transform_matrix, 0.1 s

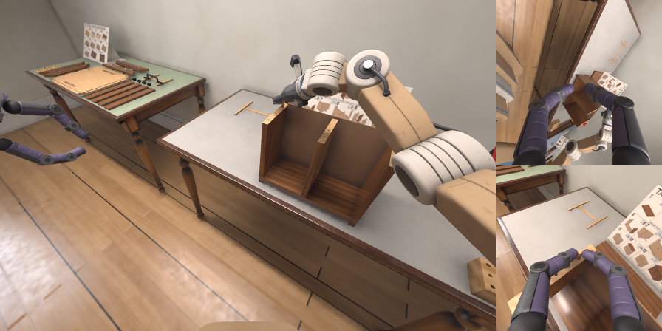R 705 -115 297, 77 19 -61, 29 -96 6, 6, tips 0 -10 146, 0 12 146. L 406 329 358, 52 -42 -74, 82 0 57, 16, tips 0 16 146, 0 -16 146. Base. Head 0 44. Camera 104 2 588, 72 0 -70, 0 -100 0
right matrix: 0.568 0.289 0.771 0.705 0.224 -0.955 0.193 -0.115 0.792 0.063 -0.607 0.297; gripper: 0.006; thumb: 0.000 -0.010 0.146; index: 0.000 0.012 0.146
left matrix: 0.240 0.821 0.518 0.406 0.906 0.002 -0.424 0.329 -0.349 0.571 -0.743 0.358; gripper: 0.016; thumb: 0.000 0.016 0.146; index: 0.000 -0.016 0.146
base: 0.000 0.000 0.000
head: -0.002 0.767

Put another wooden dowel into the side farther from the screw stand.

right gripper: 0.013; thumb: 0.000 -0.013 0.146; index: 0.000 0.015 0.146
left matrix: 0.240 0.821 0.518 0.406 0.906 0.002 -0.423 0.329 -0.348 0.571 -0.744 0.358
